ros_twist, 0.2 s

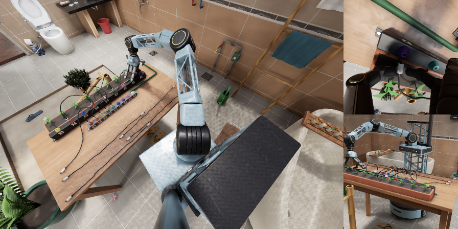R 914 -104 74, 10 17 -98, -57 81 8, 21, tips 0 -23 158, 30 120 162, 0 21 160, -30 124 157. Base. Camera -7 163 830, 39 -30 -87, -61 -79 0

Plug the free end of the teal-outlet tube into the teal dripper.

twist: {linear: {x: 0.001, y: 0.001, z: -0.007}, angular: {x: 0.00, y: 0.00, z: 0.00}}
gripper: {position: 0.022}
thumb: {thumb_x: 0.000, thumb_y: 0.000, thumb_z: 0.000}
index: {index_x: 0.000, index_y: 0.016, index_z: -0.011}
middle: {middle_x: 0.000, middle_y: 0.000, middle_z: 0.000}
ring: {ring_x: 0.000, ring_y: 0.000, ring_z: 0.000}
cmd_vel: {linear: {x: 0.000, y: 0.000}, angular: {z: 0.00}}
